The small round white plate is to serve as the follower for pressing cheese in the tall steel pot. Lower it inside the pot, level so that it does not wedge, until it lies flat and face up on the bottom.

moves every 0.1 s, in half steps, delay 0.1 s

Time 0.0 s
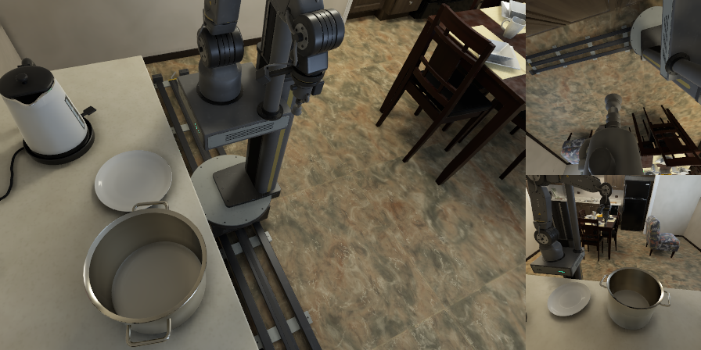C555 R534632388500600500458500591040e491571462

hold
B500505500
B500516500
B500532499
B500545499
B500554499
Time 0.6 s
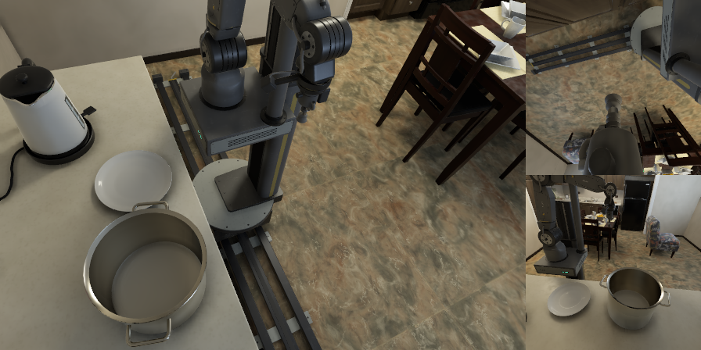C555 R539632376500600500459500591040e496571451

B500556499
B500553499
B500544499
B500532500
B500516500
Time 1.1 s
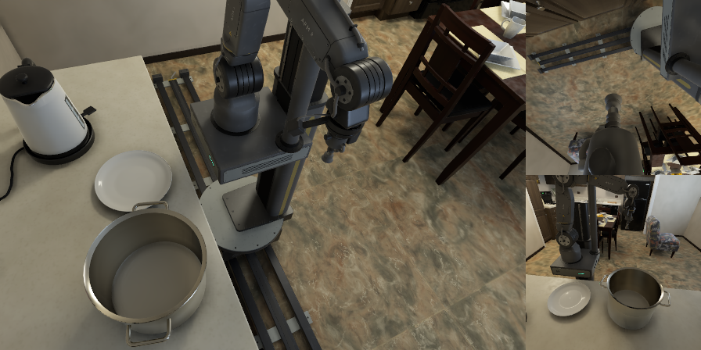C555 R550633352500600500459500591040e507571428

hold
hold
hold
hold
hold
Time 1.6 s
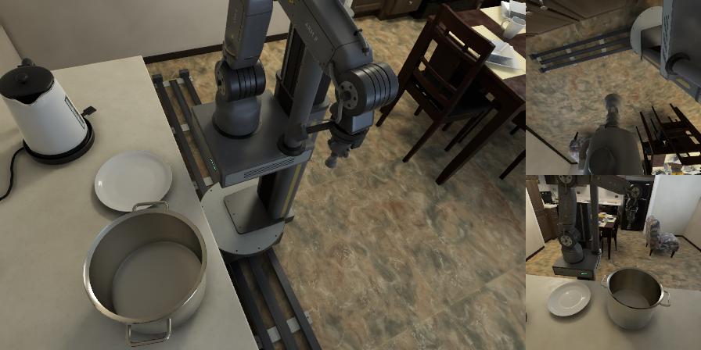C555 R550632352500600500459500591040e507571427

R497500502
R483504503
R462510507
R434518511
R413524517
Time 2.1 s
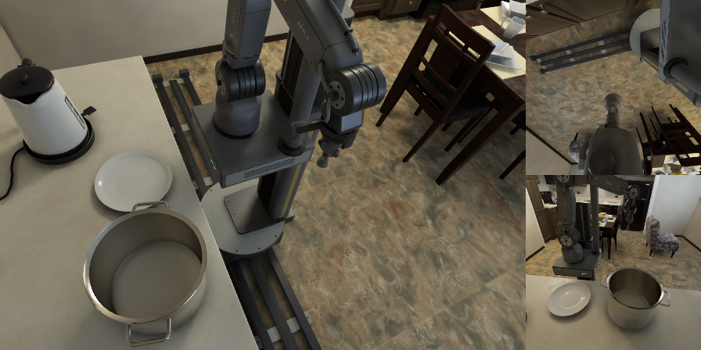C555 R542635353500600500459500591040e505570431

R402528519
R399528519
R397528520
R397526520
R397526520
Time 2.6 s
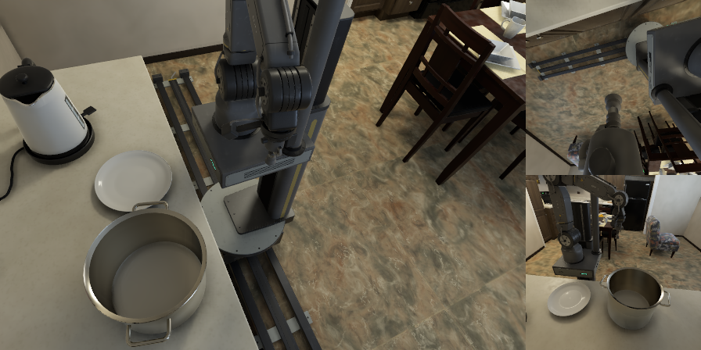C555 R514642359500600500459500591040e500570442

R399528519
R399528519
R399528519
R400528520
R400530520e490500495
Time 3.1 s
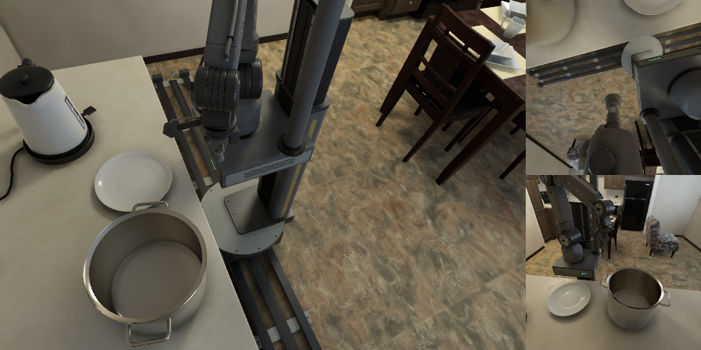C555 R486650364501600500459500591040e498570445

R399532519
R401534517
R403534516
R401538517
R404544518
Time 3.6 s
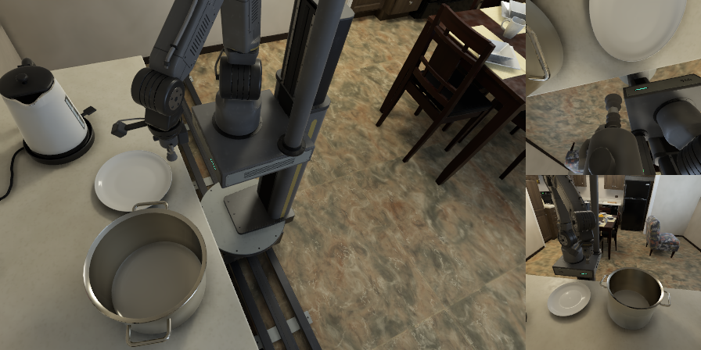C555 R459660369501600500459500591040e497570437

R408548518
R410554517
R416560515
R428568513
R443574511
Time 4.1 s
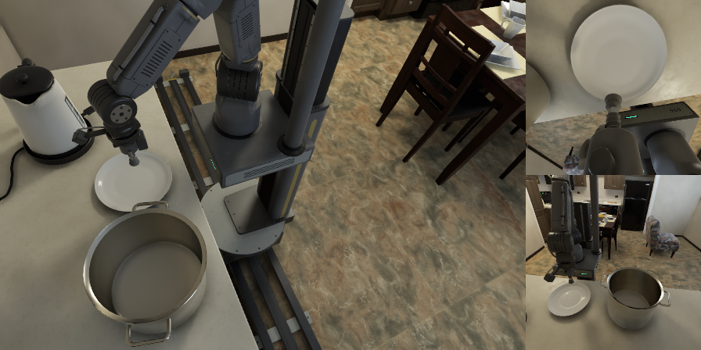C555 R436675374501600500459500591040e491573415

R465570507
R483560503
R494544501
R500528500
R502512499
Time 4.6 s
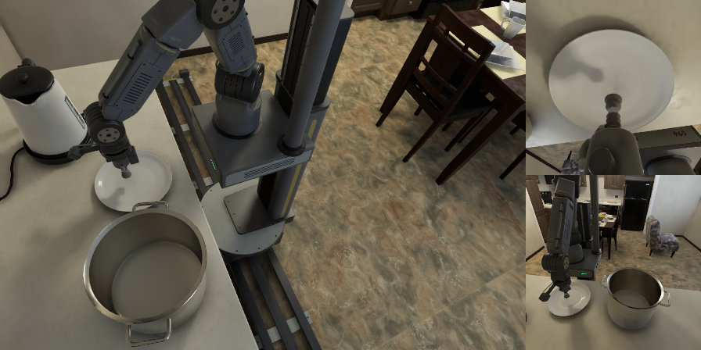C555 R430690375500600500459500591040e485579404

hold
R500500500
hold
R501500502500500500460
R500504500
R501510497
R500512496
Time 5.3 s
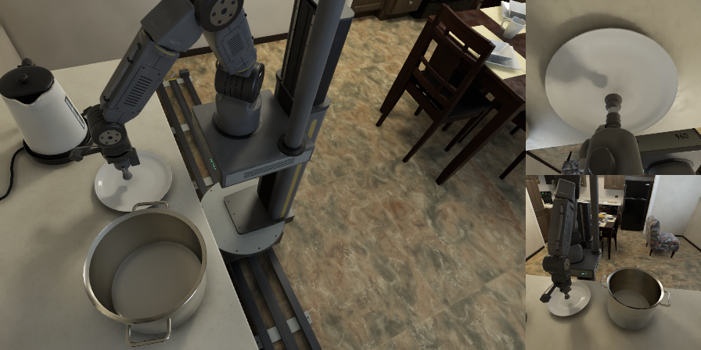C555 R431691375500600500459500591040e485579403

R501510497
R499510498e502506487
R499512498
R501512497
R502510499
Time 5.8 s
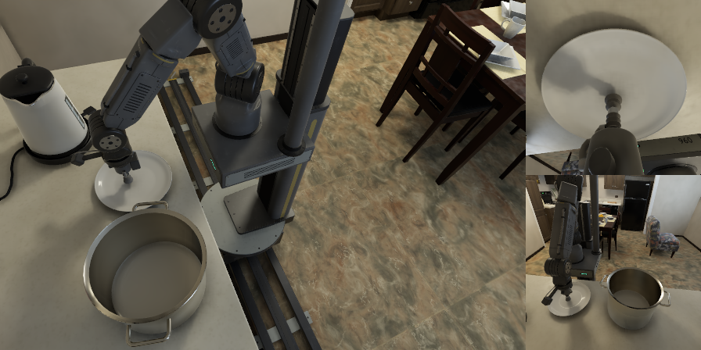C555 R430694374500600500459500591000e484581400

R500510500
R500512500
R500512500
R500510500
R500500500
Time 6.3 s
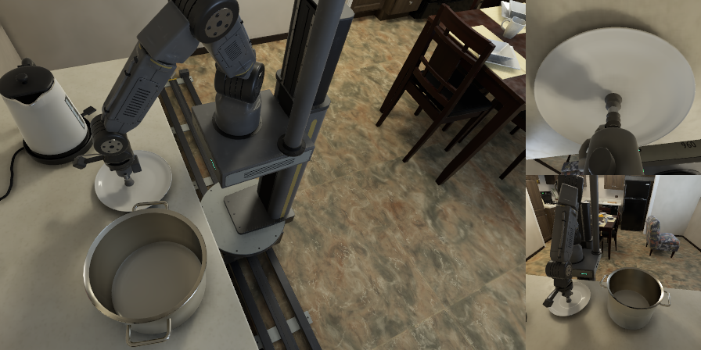C555 R431697374500600500459500591000e483582398

hold
hold
hold
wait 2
R500486500
R500470500
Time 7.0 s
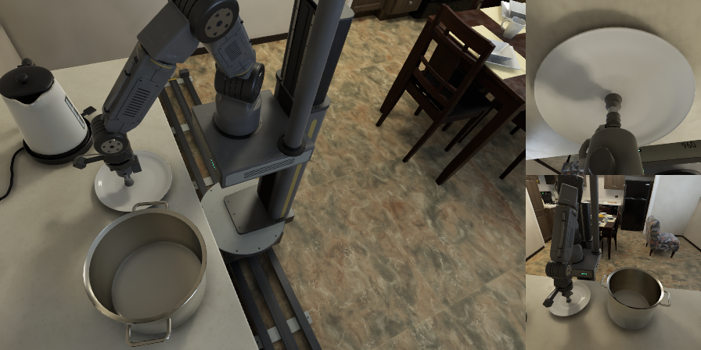C555 R431696374500600500459500591000e483581399

R500446500
R500422500
R498402501
R500394500
R501392497
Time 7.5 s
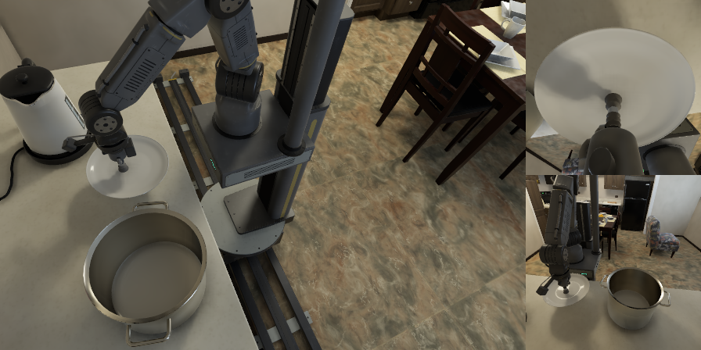C555 R431674374500600500459500591000e490574413

R504392491
R510398473
R517408455
R528436430
R537464410
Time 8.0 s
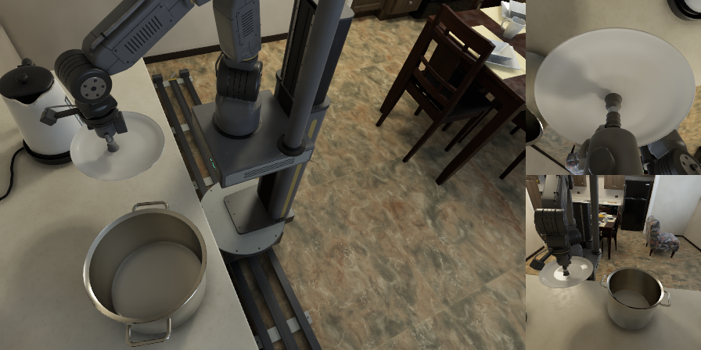C555 R434649364500600500459500591000e494572422

R541486401
R541496401e509518437
R540498399e511522433
R541498398e509524434
R543500400
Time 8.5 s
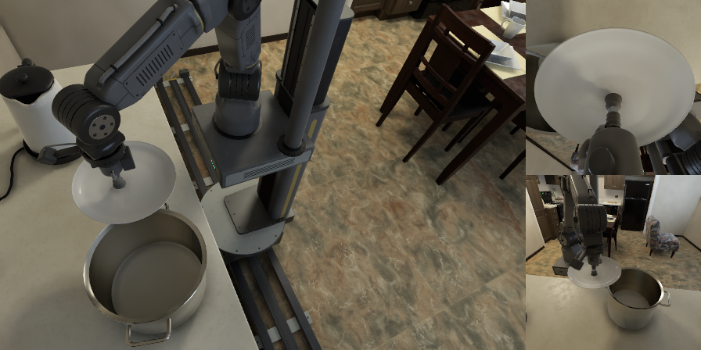C555 R445648337500600500459500591000e496577405

R542500403
R540500404
R537502410
R530504426
R525506441
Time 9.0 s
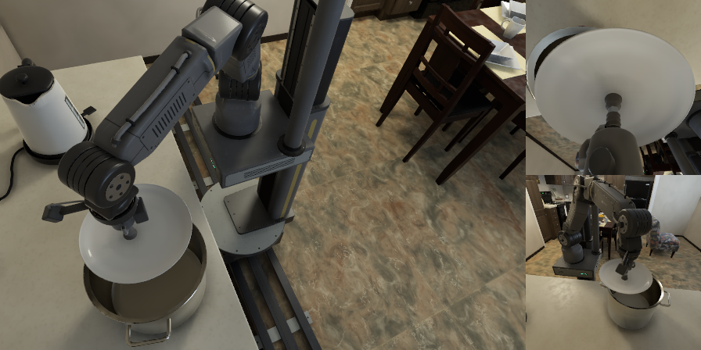C555 R456649312500600501459499591000e497586388

R516508460
R507508477
R504504491
hold
hold
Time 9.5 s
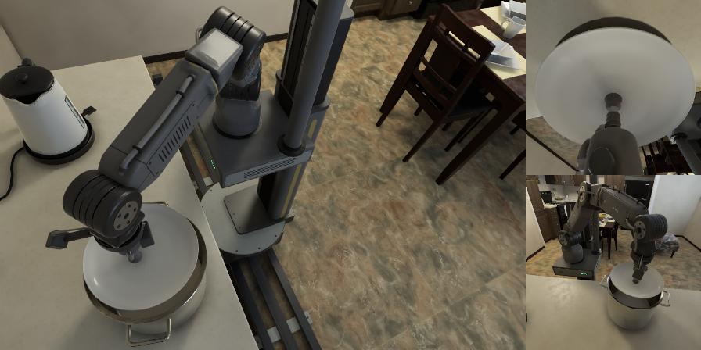C555 R458651305500600500459500591000e497590383

hold
R498502501
R498510501
R500524500
R500534500
R501542502
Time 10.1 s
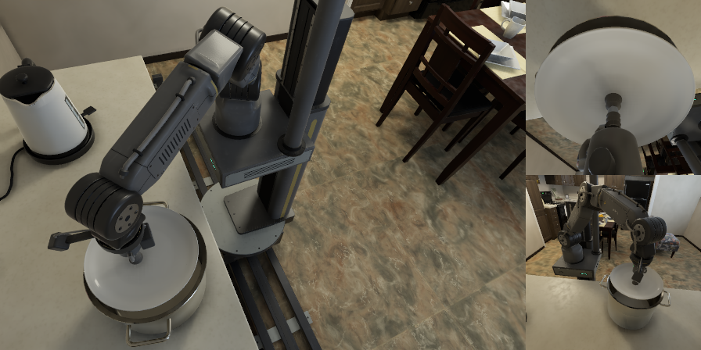C555 R458655305500600500459500591000e497591382

R501548502e507510489
R500552500
R500554500
R500554500
R501554502
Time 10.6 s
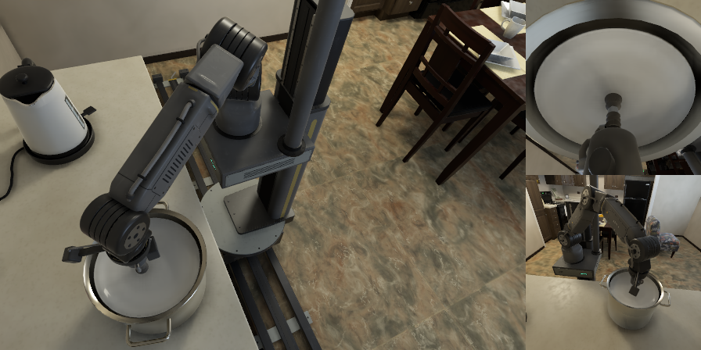C555 R458669305500600500459500591000e497594379

R500554500
R498552501
R498554501
R501552502
R501550502
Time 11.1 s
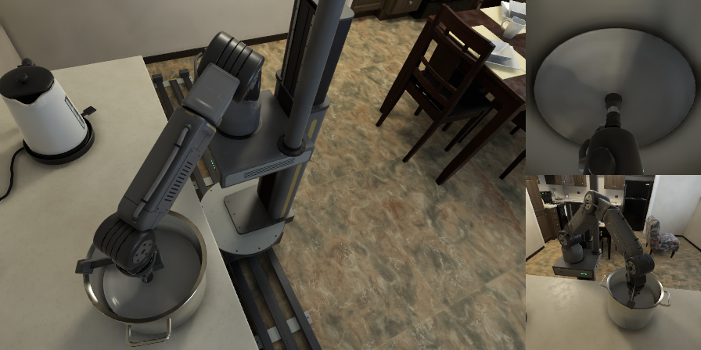C555 R458685306500600500459500591000e496599375

R500544500
R500536500
R500528500
R501518502
R500510500
